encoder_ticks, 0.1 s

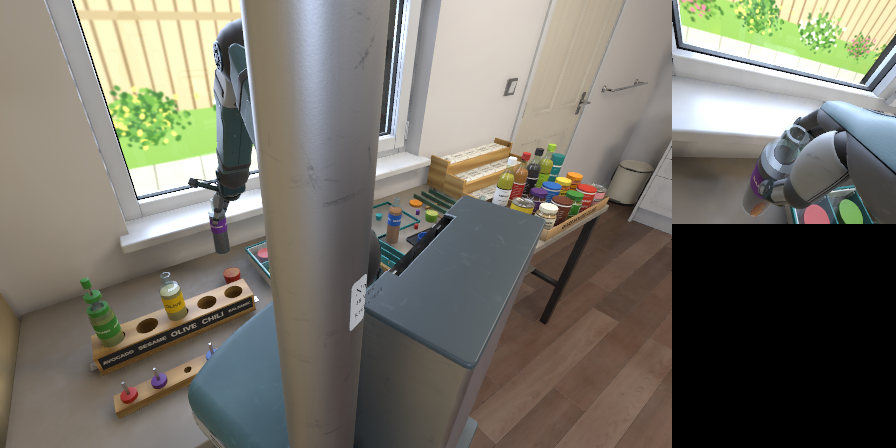R joints 22 46 102 -10 33, 661 -204 992, 27 25 -93, 68 -74 1, 39, tips 15 20 124, 21 73 125, 4 74 125. Torso joints 768. Base. Camera -153 281 1518, 51 -68 -53, -79 -61 2
2293,2574,3204,1933,2425,39,15,20,124,21,73,125,4,74,125,768,0,0,2048

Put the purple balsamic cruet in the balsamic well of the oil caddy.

2284,2470,3327,1919,2413,24,17,43,119,20,57,122,4,67,123,768,0,0,2048
